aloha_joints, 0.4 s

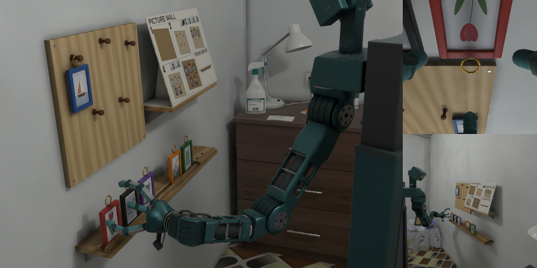R joints -82 37 71 -80 -94 13, 387 531 885, 89 42 17, -45 75 49, 107, tips 0 -62 152, 54 31 152, -53 30 152. Torso joints 455. Base. Camera -629 1132 1473, 71 -63 -32, -67 -74 -4
[-1.429, 0.638, 1.233, -1.401, -1.646, 0.230, 0.72, 0.000, -0.062, 0.152, 0.054, 0.031, 0.152, -0.053, 0.030, 0.152, 0.455, 0.000, 0.000, 0.000]

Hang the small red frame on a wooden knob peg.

[-1.417, 0.650, 1.212, -1.393, -1.633, 0.232, 0.72, 0.000, -0.062, 0.152, 0.053, 0.031, 0.152, -0.053, 0.030, 0.152, 0.455, 0.000, 0.000, 0.000]
